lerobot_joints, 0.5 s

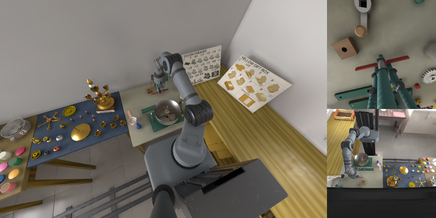R joints 40 -42 67 65 -15 56 -44, 658 -87 35, 1 0 -100, 52 -86 0, 27. Torso joints 802. Base. Head -22 58. Camera 5 143 822, 49 -20 -85, -37 -93 0
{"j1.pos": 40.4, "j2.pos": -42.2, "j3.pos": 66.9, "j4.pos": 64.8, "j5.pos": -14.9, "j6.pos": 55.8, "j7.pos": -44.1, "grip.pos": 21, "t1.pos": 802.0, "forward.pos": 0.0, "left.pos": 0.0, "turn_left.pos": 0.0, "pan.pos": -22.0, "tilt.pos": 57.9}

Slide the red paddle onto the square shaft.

{"j1.pos": 54.3, "j2.pos": -61.5, "j3.pos": 47.5, "j4.pos": 87.9, "j5.pos": -13.6, "j6.pos": 51.7, "j7.pos": -37.0, "grip.pos": 15, "t1.pos": 801.7, "forward.pos": 0.0, "left.pos": 0.2, "turn_left.pos": 0.0, "pan.pos": -21.8, "tilt.pos": 57.8}
